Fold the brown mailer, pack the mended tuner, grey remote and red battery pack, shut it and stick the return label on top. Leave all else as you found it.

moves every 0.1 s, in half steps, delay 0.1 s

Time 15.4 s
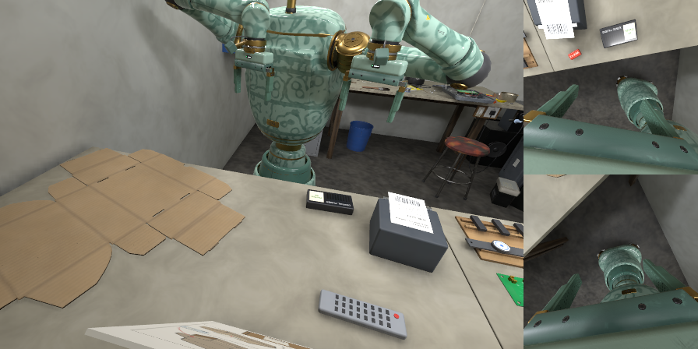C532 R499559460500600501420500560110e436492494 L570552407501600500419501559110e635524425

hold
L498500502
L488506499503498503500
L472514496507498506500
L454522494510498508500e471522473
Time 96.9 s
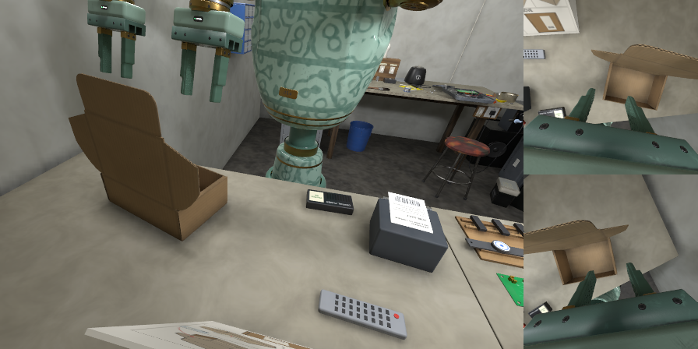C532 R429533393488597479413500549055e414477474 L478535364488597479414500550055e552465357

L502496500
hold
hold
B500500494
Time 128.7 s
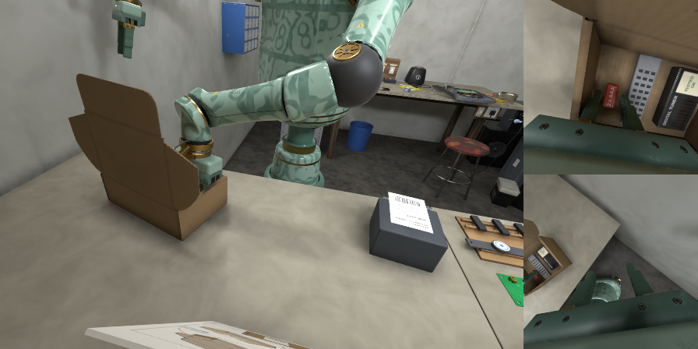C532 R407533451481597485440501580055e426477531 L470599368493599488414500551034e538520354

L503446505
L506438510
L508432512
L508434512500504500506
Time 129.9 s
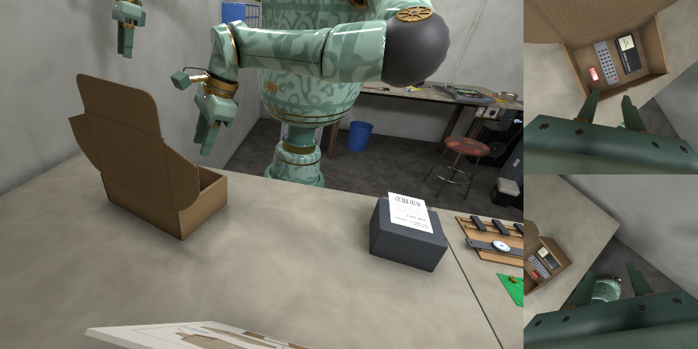C532 R407533451481597485440501580055e426477531 L473568381468595499459487591040e551508344

L512494540498550516500
L509508535500546516500
L506508520502528511500
hold
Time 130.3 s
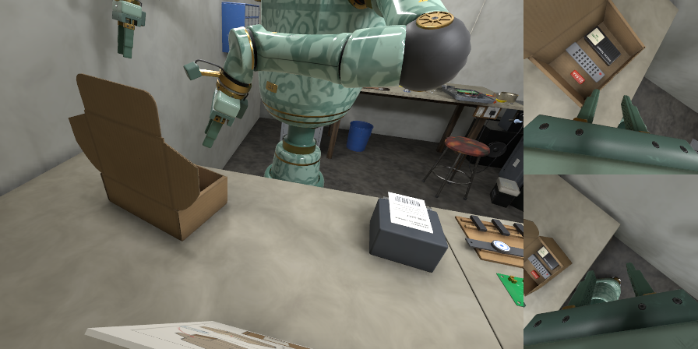C532 R407533451481597485440501580055e426477531 L475567389459590512495485599040e557509343

L502500500500502500500
hold
hold
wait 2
B500500503
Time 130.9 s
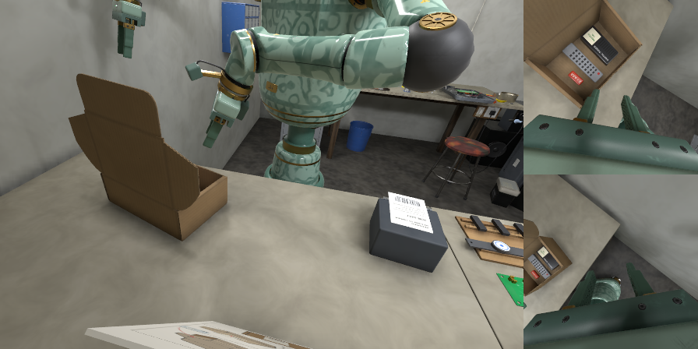C532 R407533451481597485440500580055e426477531 L476567390459590513497485599040e558509343

B500501514
B501502530
B502502544
B502503555
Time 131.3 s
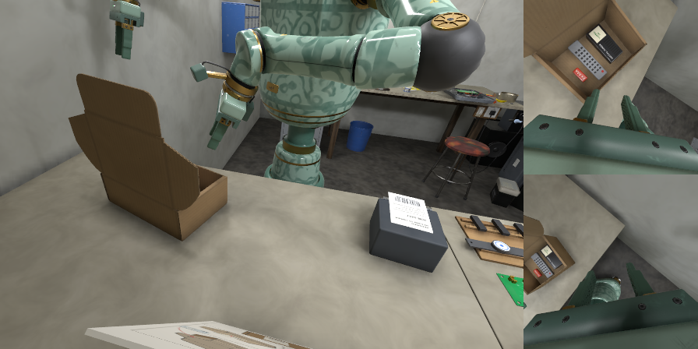C532 R408533445482597484437501577055e424477525 L480567386458590510492485599040e564509344

B502504563
B502504568
B502504569
B502504565
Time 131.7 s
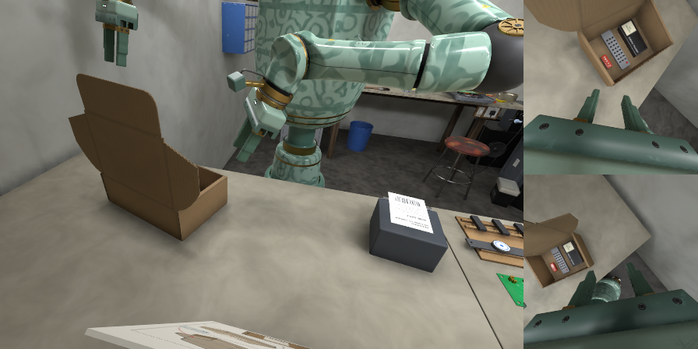C532 R416533418485597482423501564055e416477500 L497567374457590503474485595040e588509348

B502504558
L500498502 B502503548
B501502535
B500502520
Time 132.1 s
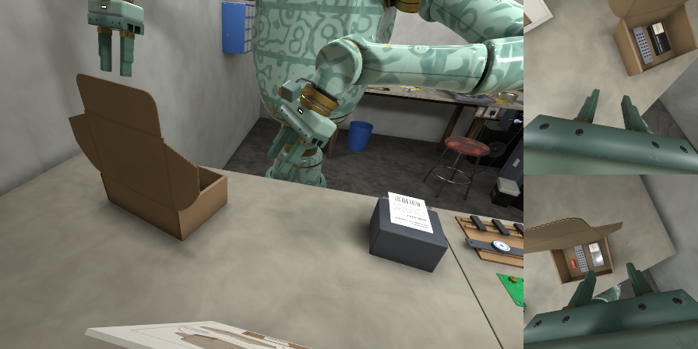C532 R428533394489597479413500550055e414477475 L516567365457590495458485589040e610509356

hold
hold
hold
hold
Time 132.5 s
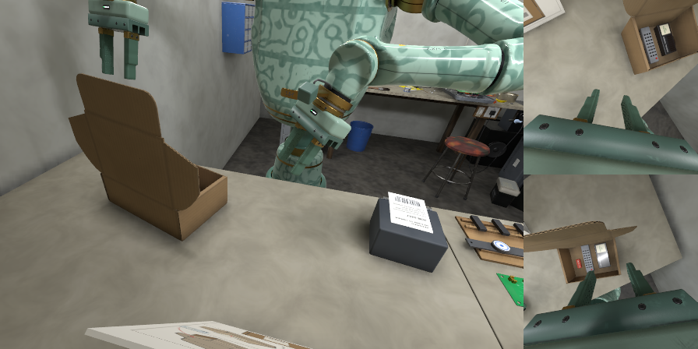C532 R431533389489597479411500546055e414477470 L520567364457590493454485588040e615509358

hold
R492484498500478500485 L495470495497514503500
R482472496500458500500 L485444486496528509500
R473478494502452500500 L477442476496532509500
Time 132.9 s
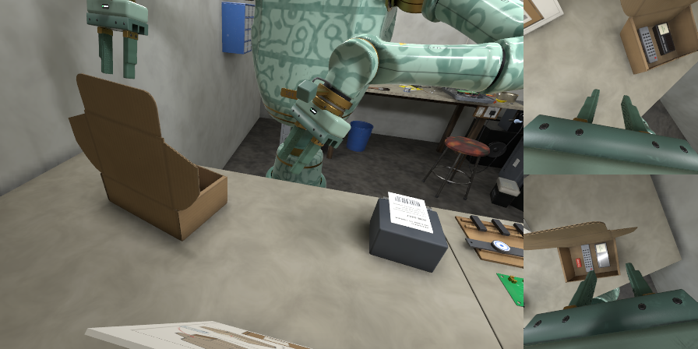C532 R431532389491597478408500540040e414477470 L519564363456590495458485590040e615508358

R465492492502452500500 L471448467496532509500
R461502489500450500500 L464456459496530509500
R461508489500450500500 L461462456495530511500
R461510491502452500500 L461468454493532511500
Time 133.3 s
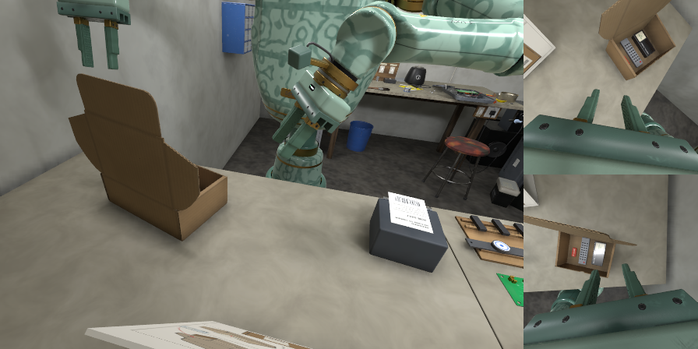C532 R423529387499597476400500504040e413479472 L513553356450586503482486597040e613503355

R463512492502452500500 L461472454493532511500
R465516492500450500500 L459476454494530509500
R467520493500450500500 L457478454494530509500
R467522493500450500500 L455484455495532511500
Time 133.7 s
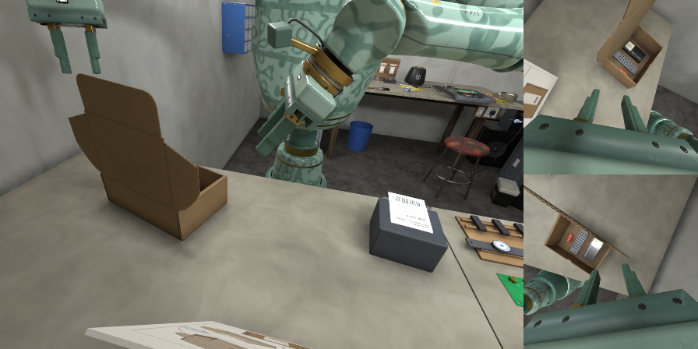C532 R415532385508597478406501466040e414484469 L504547346445583513507489599040e605502353

R469526493500452500500 L453490455495532511500
R477532495502452502500 L451506460493530511500
R483536494500450502500 L451520471492530510500
R491538496500450500500 L456538488494530509500
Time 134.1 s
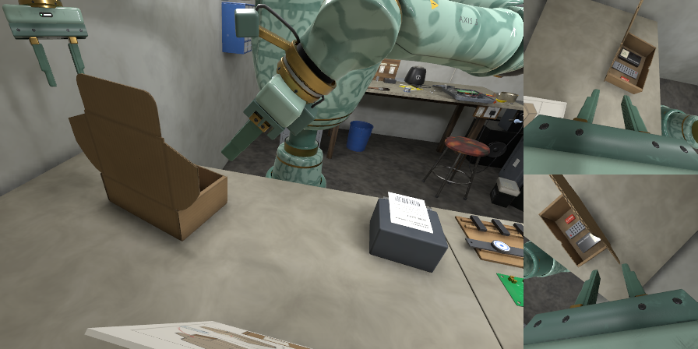C532 R408538383516597483425501434040e417488462 L494545336443579524532494594040e591504352

R496538499500454500500 L463548502494528509500
R500522500500472502500 L479532503495516505500
R502508500 L495510503498504502500
hold
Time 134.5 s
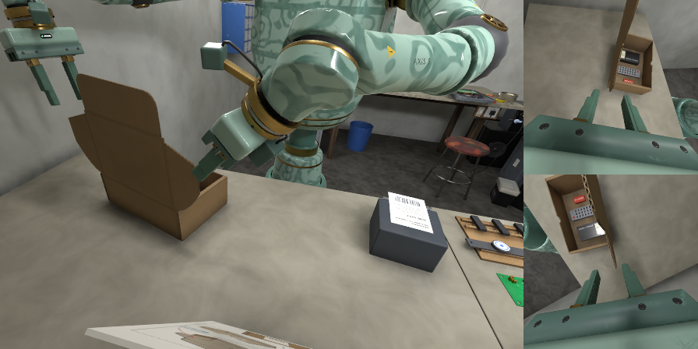C532 R407546382520597489449500414040e420492457 L486553334445576533550499586040e577508355

hold
hold
hold
R500496500 L502500500
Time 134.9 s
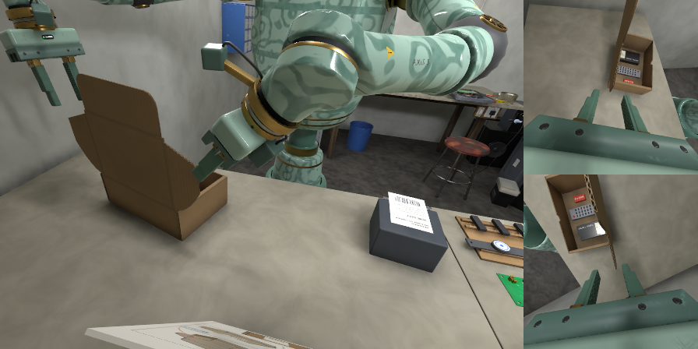C532 R407546382519597488449500414040e420492457 L486553334444576533550500586040e578508355

R500496500 L504500499
hold
hold
hold
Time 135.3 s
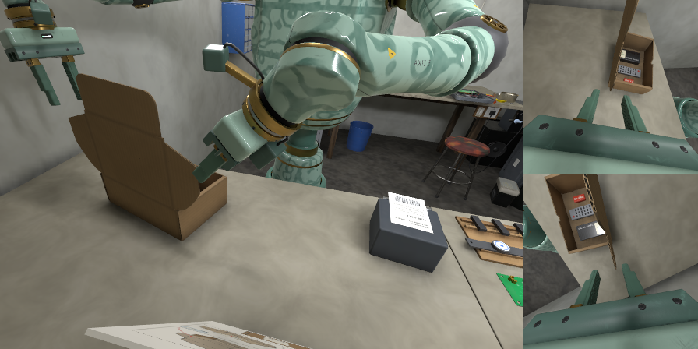C532 R407545382519597488449500414040e421492456 L486554334444576532550500587040e578509355

R505524495500498500500 L485518513
R509550488500496500500 L468540524498500502500
R507562485500496500500 L463548527498498502500
R507556487498496502500 L466542523
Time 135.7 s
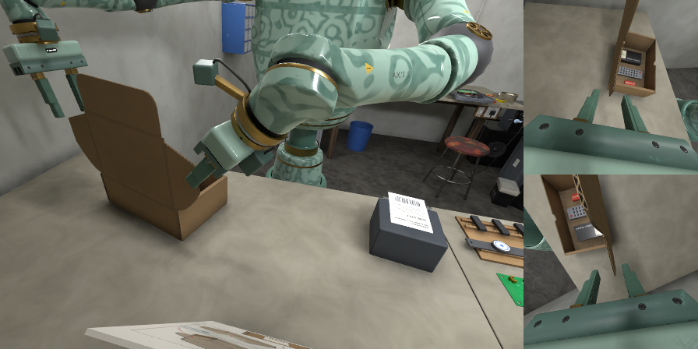C532 R408553380520597489451500413040e422495454 L482559337444576532550501587040e575511356

R508532494 L480524516
hold
hold
R500500500500500500460 L502500500500498500460
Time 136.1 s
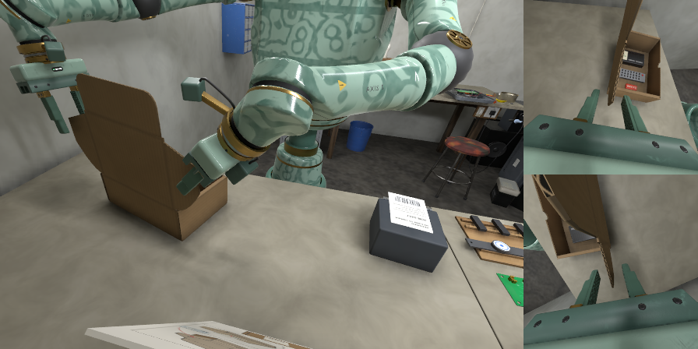C532 R409559378519597488452499412040e425499452 L478564340444576531550501587040e571514358

R500500500
hold
hold
hold
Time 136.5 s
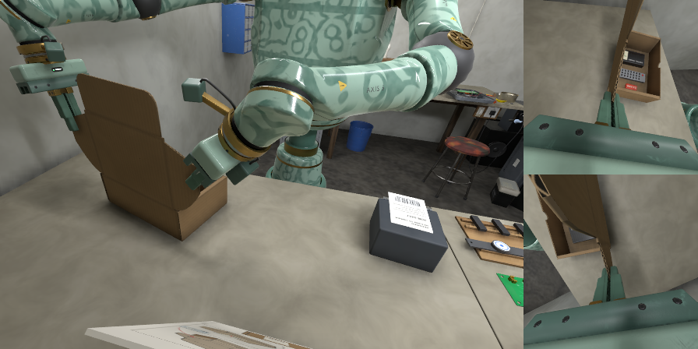C532 R409559378519597488452499412002e425499452 L478564340443576531549501587002e571514358

hold
R502498502500502500500 L502498500498498500500
R505498505500516500500 L503498505498484500500
R508498510502530500500 L506498512500470498500
R510498512502536500500 L508498518500466498500
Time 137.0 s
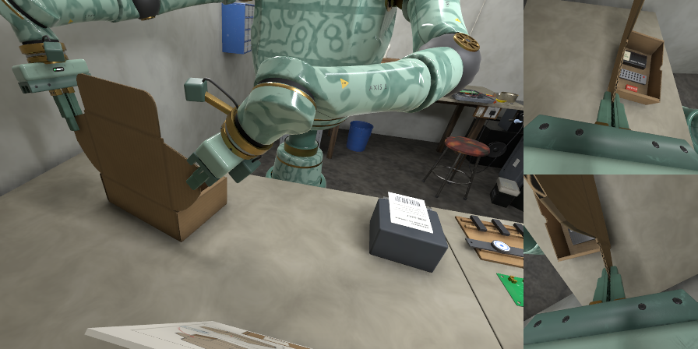C532 R409559379518597487445499417002e424499454 L478564340441577526541501591002e574514358

R510498512500536500500e482492533 L506498520502466500500e543496491
R511498513500536500500 L504500519500466500500e537494492
R514498511500538500500 L504500519500466500500
R514500511500538500500 L505500522500466502500
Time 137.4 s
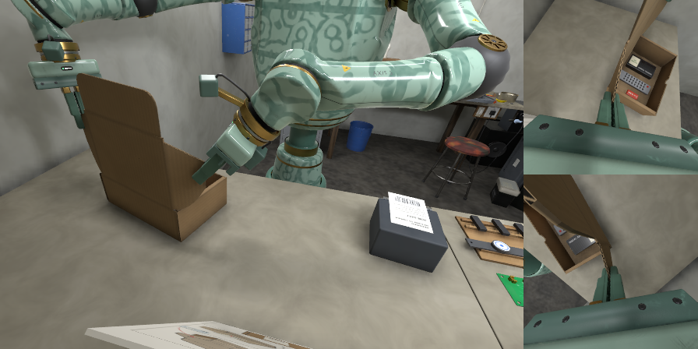C532 R411559382514597482424499435002e419498461 L479564344436577509515501599002e583514356

R514498511498536502500 L503500523500466502500
R516498512498536502500 L501502523500466502500
R516500510496536501500 L499502522500464502500
R517500508496536501500 L499504522497464503500
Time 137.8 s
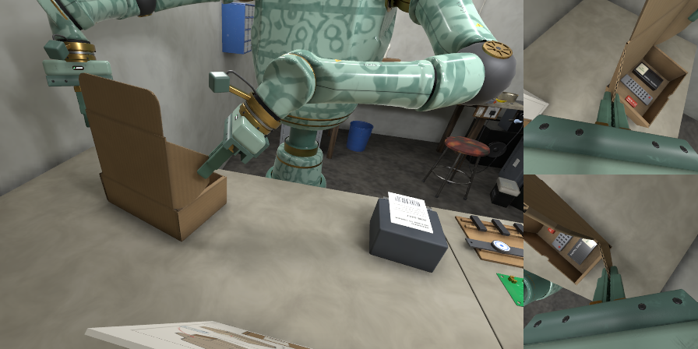C532 R415559384508597477409498459002e417498468 L480564349435575490488503599002e587516357

R519500508496536501500 L499504522497466503500
R519500508496536501500 L497504522499466504500
R519500506494534501500 L495506521499466504500
R517502506492534500500 L494506519497466505500
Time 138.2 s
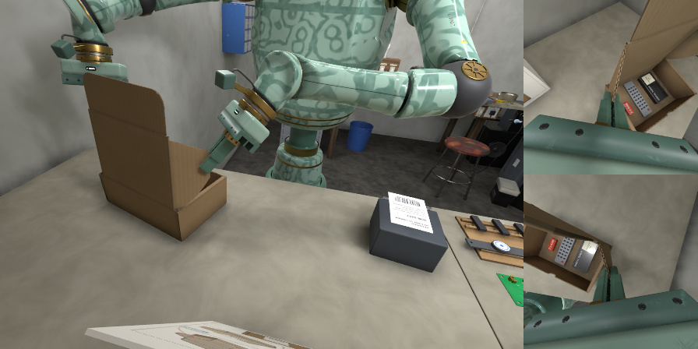C532 R419560386500596472401496486002e415497473 L479565353438573470461504592002e586523361

R520502504492536500500 L495506521497466505500
R520502504491536502500 L493508521497466505500
R520502504489534502500 L494508519496468507500
R520504502488534499500 L494508519496468507500
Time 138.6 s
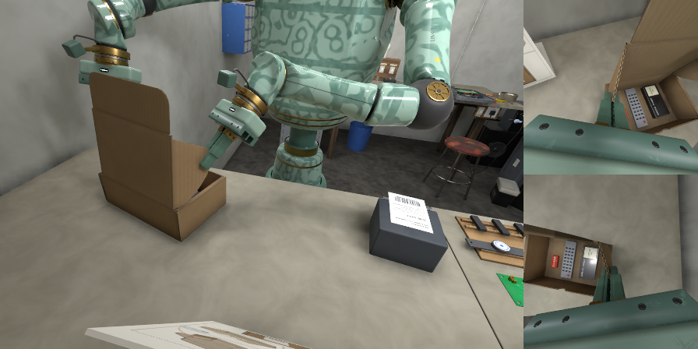C532 R422560387491594467401495514002e415498475 L478566357445568452437505578002e580533369

R520504502488534499500 L492510519496466507500
R520504502487532501500e502502500 L492512519496466509500e464528549
R520506502485532501500 L494512519495468511500
R520508504484530500500 L496514518491472512500
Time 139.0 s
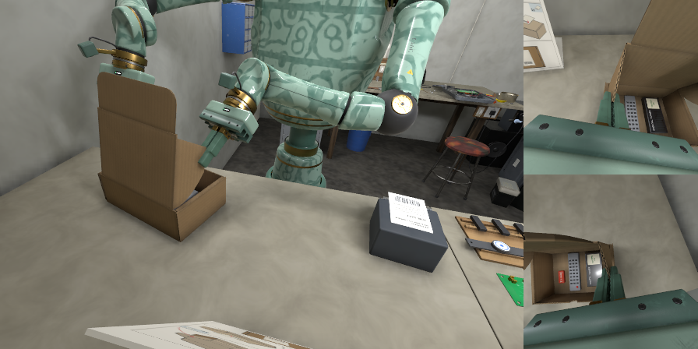C532 R427562388481591462408498540002e415499476 L476567361454561435419502559002e572540380

R519512506481526504500 L496518518489476514500
R516518512475518509500 L502524519482484516500
R515522516470508514500 L506528518476492517500
R514524520469502518500 L511532517472498516500e508512512
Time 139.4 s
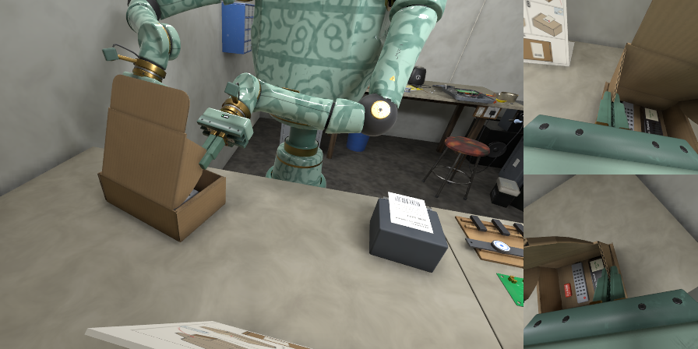C532 R430565389470582451416502555002e416504479 L475570365458546422411497546002e568545389

R510526519471498520500 L511532513470500514500
R509530516471496520500 L512534511468502513500
R507528514473496519500 L510534508471502512500
R506516510485498513500 L507522506482502506500
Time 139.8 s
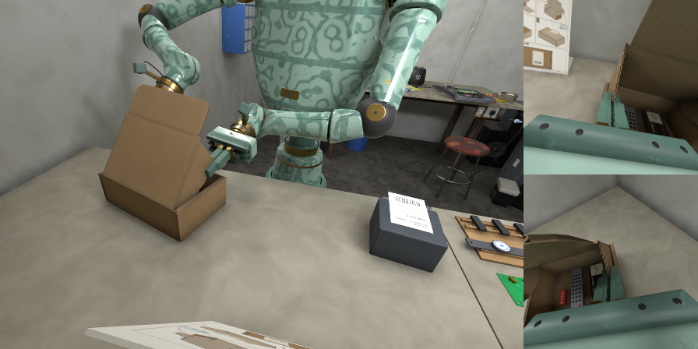C532 R432572393461563433415503553002e418513488 L477576368453520414412497547002e569548392

L503510503496500501500
hold
hold
R500498498502498500523
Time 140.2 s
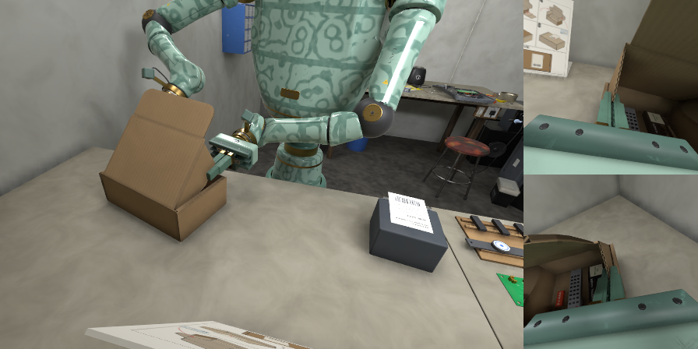C532 R433573394459558430415503553002e419516490 L477578368452515413412497548002e569548394

hold
hold
hold
R503496505
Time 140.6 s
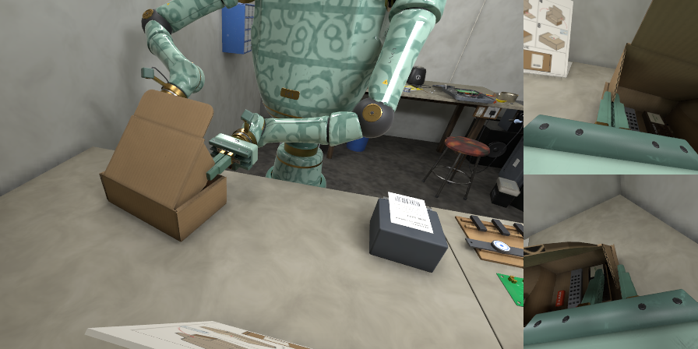C532 R433573394459559430415502552025e419516490 L477578368452514414412497548002e569548394

R512476527502494498500
R516458547507484495500e479452547
R496466538516464493500e472422553
R474480523525448491500
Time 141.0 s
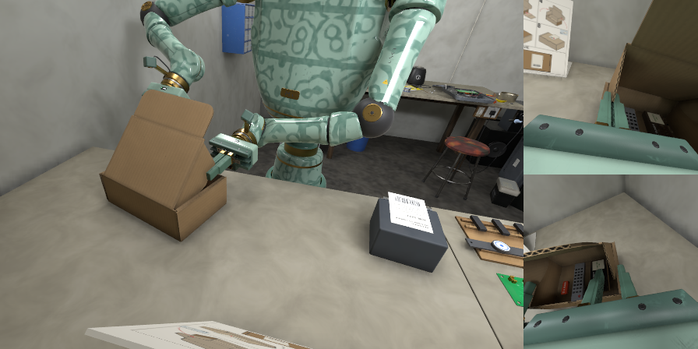C532 R435567400467562429410502544025e417511496 L477578368452514414412497548002e569548394

R466486515525444489500
R469484511523448489500
R472480508520450492500e487424493
R475474503519452498500
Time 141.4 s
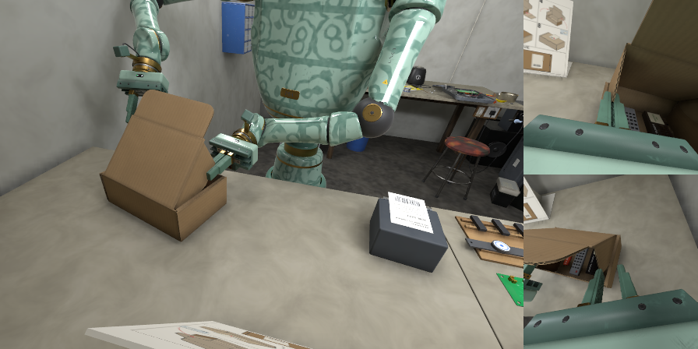C532 R428564404499576434400504505025e412493503 L477578368452514413412497548002e569548394

R474468496520452504540
R483458486517448514540
R489446475515444526540
R491440467513444532540
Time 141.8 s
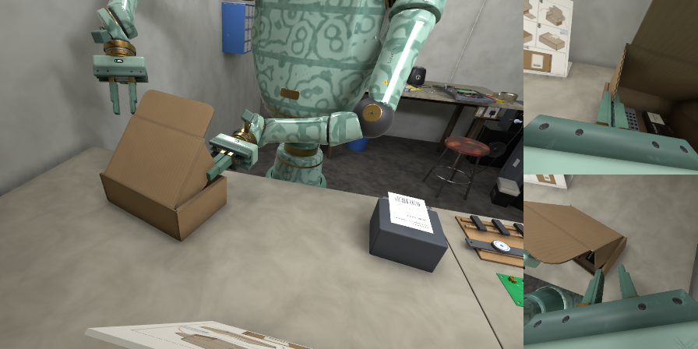C532 R423556402515584447405497468025e411481498 L477578368452514413412497548002e569548394

R491440465513444536540
R494442464513444536540
R501442461513446536517 L502504498
R527452455512454529500
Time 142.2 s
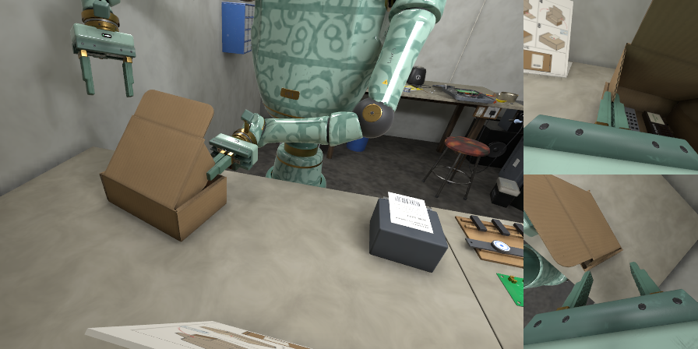C532 R422543394511591461431479431075e411475487 L477578368452514413412497548002e569548394

R555464447509464523500
R577482448505480513500
R589498450501494504500
R594506454
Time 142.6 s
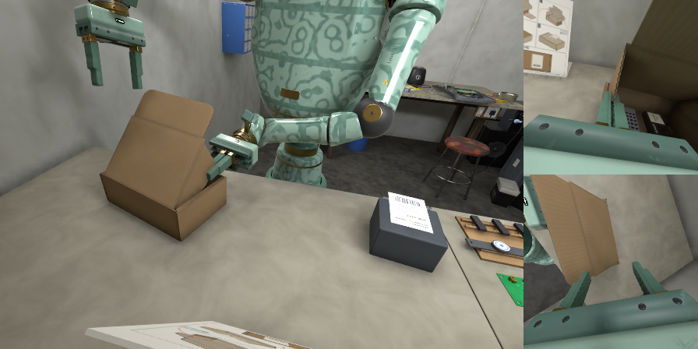C532 R435537383506595469452475416075e415469471 L477578368452514414412498548002e569548394

R596508456e532486429
R585512470500500498500
R569520487503500497500
R547532509505500497500
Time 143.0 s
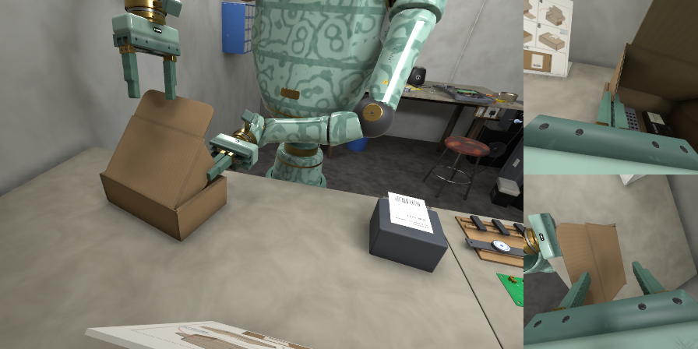C532 R455540376506595470452476416075e421466456 L477578368452514414413498548002e569548394

R528538523505500497500
R517544524508500494500 L502504498
R510552519510500492500
R504556509512500492500
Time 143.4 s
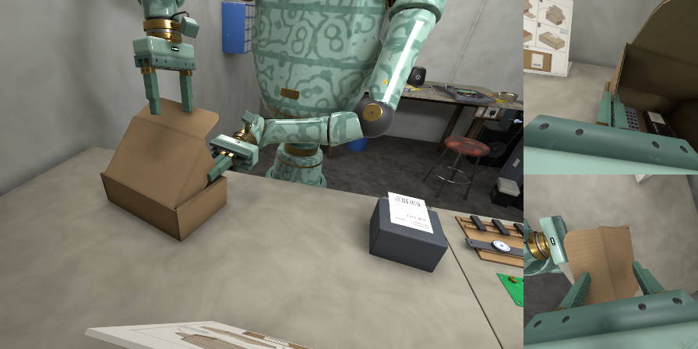C532 R461548380510596475451483415074e422470453 L477579368452514414413498548003e569548394

R500558500514500493500
R494556492514500493500
R487552485516500491500
R482546478517500489500
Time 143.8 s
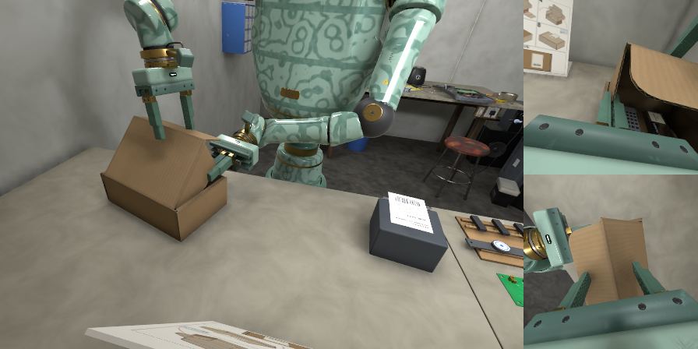C532 R460560379516598486450496413075e424478449 L477579368452515414413498548002e569548394

R483542476516500491500 L500500498502498498518
R487528483510500494500
L500500500500500500500
hold
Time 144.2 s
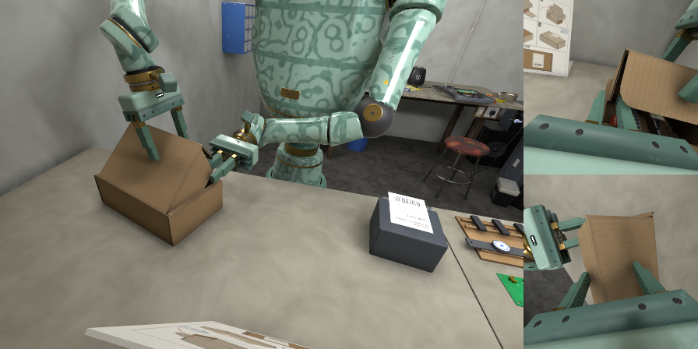C532 R458567375522597496450508414075e429486442 L477579368452516413412498548020e569548394

L503498507
L520494537
L542488567502500500492e536520522
L553490537504506499500e553508491
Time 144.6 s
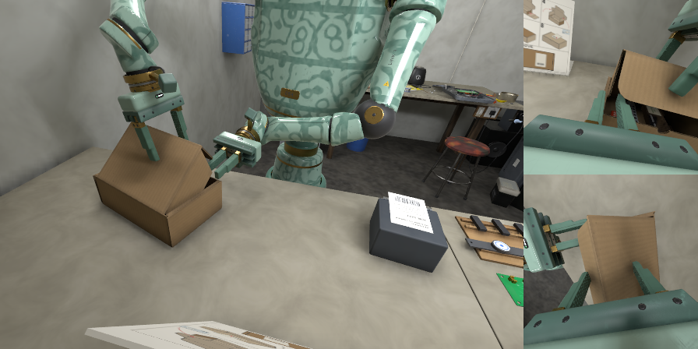C532 R458567375522597496450508414075e429486442 L481578374452516414412498548020e571549396

L551498485511514498480e564490451
L520508467521526497500e553470426
L487512475530536492500e535454416
L473514482535542491500e524440411
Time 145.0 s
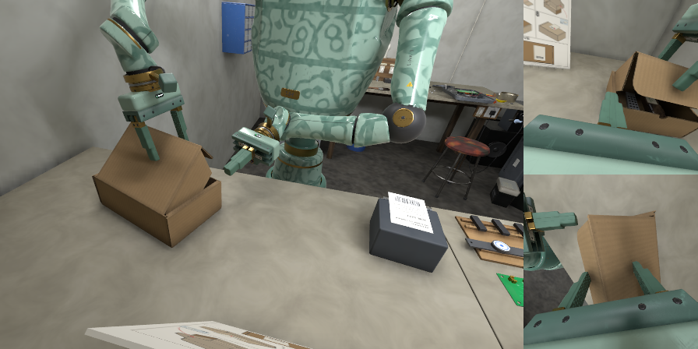C532 R458567375522597496450507414075e429486442 L487578373441527424420493560000e583548387

L472514486535544491500
L483514492524528495500
L495512497
L500512500
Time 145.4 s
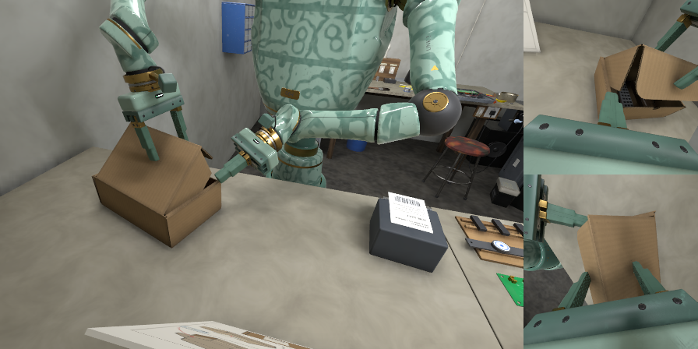C532 R458567375522597496450507414075e429486442 L483582370427543447436483575000e587537372

L500512500500502500500
L500510500
hold
hold
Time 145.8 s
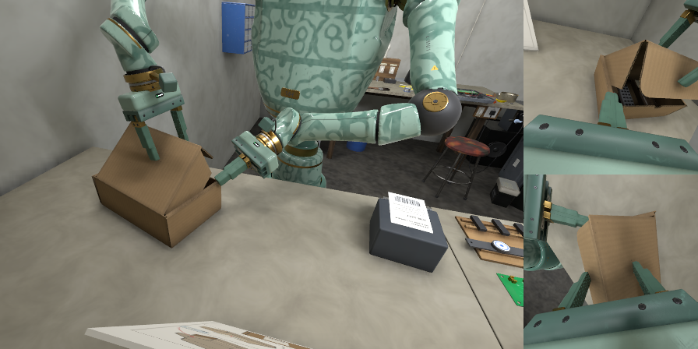C532 R458566375522597496450507414075e429486442 L483583370426542448437482575000e587537372

R493512496490502508500
R489522493478506514500 L500510502
R489524495474506517500e486490517 L500512502
R492524500474504517500
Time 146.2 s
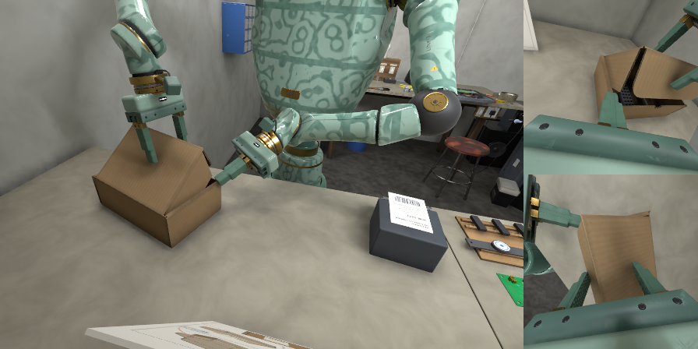C532 R457569374516598485447496415076e428486444 L483583370426542448437482575000e587537373

R495524503476502515500
R499524504478500516500
R499522504480500514500
R501520504484498509500
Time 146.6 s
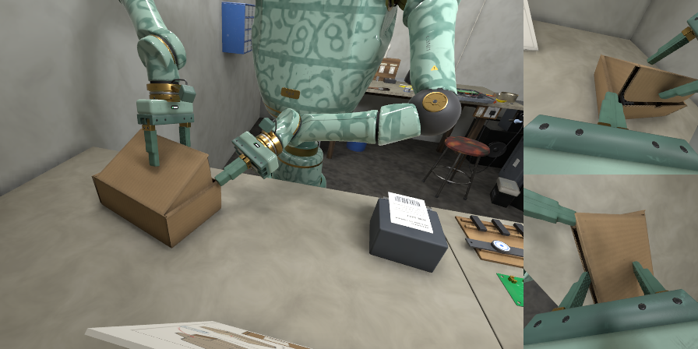C532 R457574375505595469448476418075e426485447 L483583370426542447437482575000e587537373

R503520507498498500500
R503518507512500492500
R503516507519500488500
R503518507522500486500
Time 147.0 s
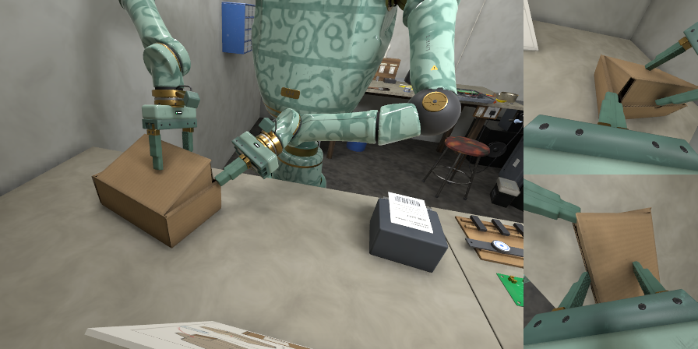C532 R458578377506595471448478417075e425487447 L483583370426542447437482575000e587537373

R503514507522500486500
R503514507522500486500
R501514506522500486500
R501514504522500486500
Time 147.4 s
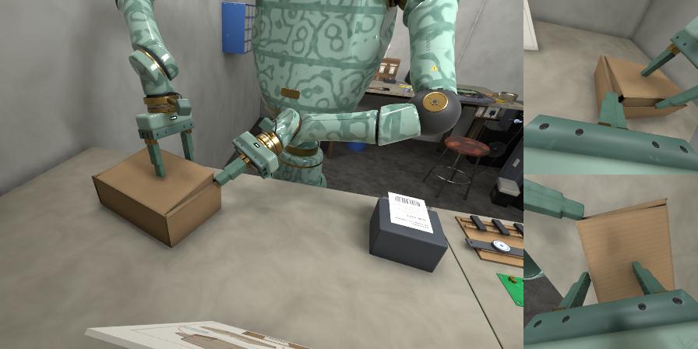C532 R459580378516598485447496415075e428490445 L483583370426542447437482575000e587537373

R501514504519500488500
R501512504517500489500
R501508504512502492500
hold
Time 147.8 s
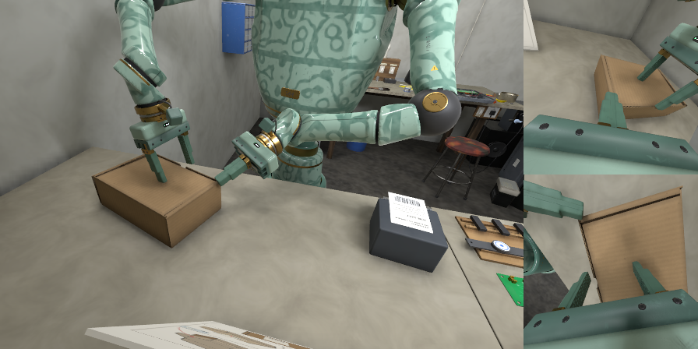C532 R459582378523597497447510416075e431494442 L483583370426542448437482575000e587537373

R501506504502500498500
hold
R501500504 L502504500
R501472504e494476499 L516480503
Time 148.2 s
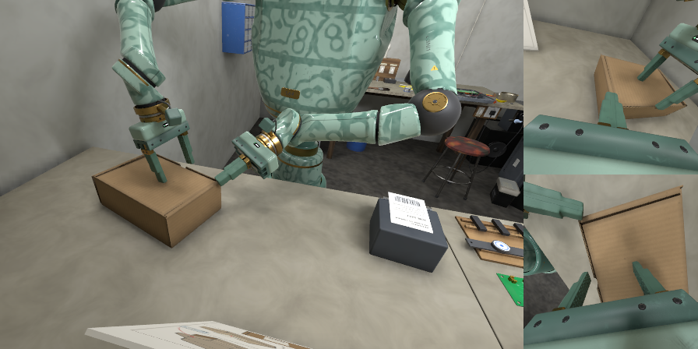C532 R459582378523597498447511416075e431494442 L483583370426542448437482575000e587537373

R502444502 L532452505499502496534e530480478
R502454500 L549430503487508493500e543468471
R502482502 L565430504476514490500e556460470
L579448503470516487500e569460475
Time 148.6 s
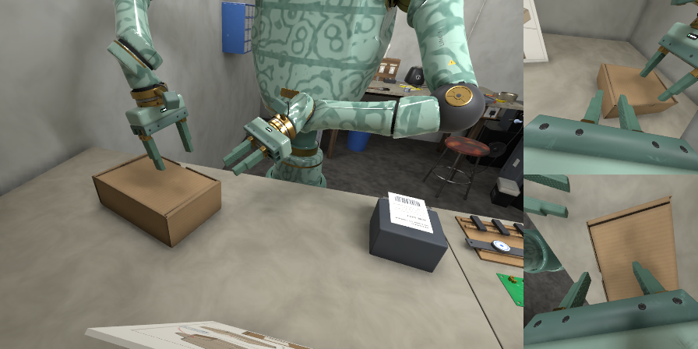C532 R459574379524597499447512416075e430488442 L492572371425542448439489579034e594533369

R500500500 L591462504468516487500e580458481
L599474506468516489500e589456489
L602482504470518489500e591452498
L602488504470518489500e591448504
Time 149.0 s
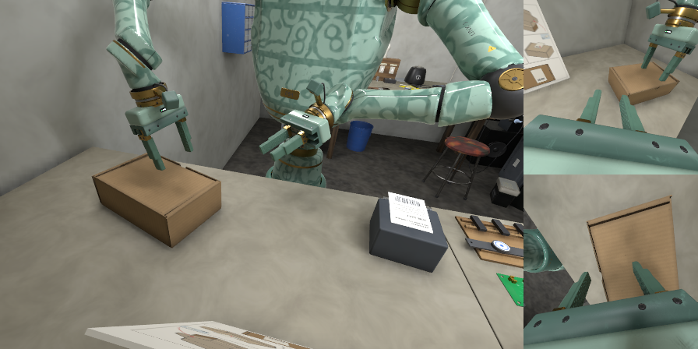C532 R459574379524597499447512416075e430488442 L512564372423538449450514586034e611523365

L601490506470516489500e590444512
L601492506470516487500e588440520
L603496507468518487500e586438527
L603498505468518489500e582436535
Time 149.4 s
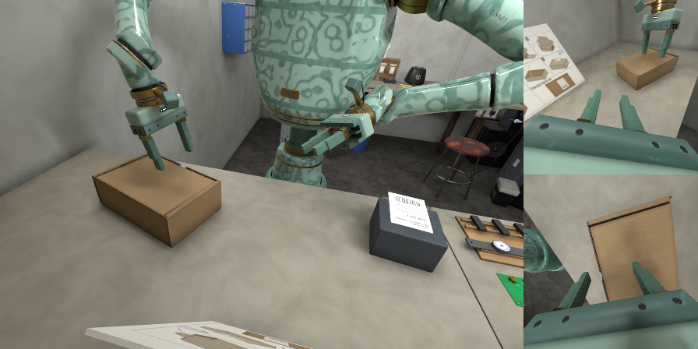C532 R459574379524597499447512416075e430488442 L534562374420535451464537586034e631511367

L603498505470516489500
L603500507470516487500
L603500507470518487500
L603502505470518487500
